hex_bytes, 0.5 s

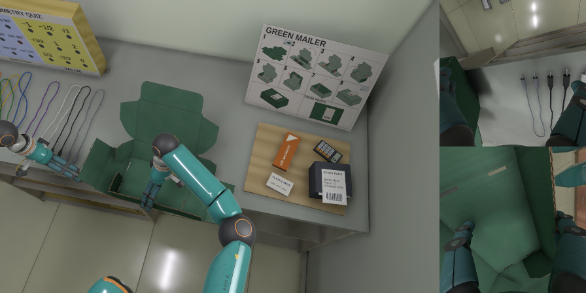R -169 975 288, -17 95 -26, -53 -31 -79, 126, tips 0 -75 145, 12 74 146, -12 74 147. L -496 952 361, 25 97 -2, -85 23 48, 126, tips 0 100 128, 12 -98 131, -12 -99 132. Base. Camera 1855, 2 91 42, 100 -3 0

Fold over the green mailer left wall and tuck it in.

80080080080080080011280080080080080080080080080061A6518449C4681B3F0008008008008008008008007F77F3800800800
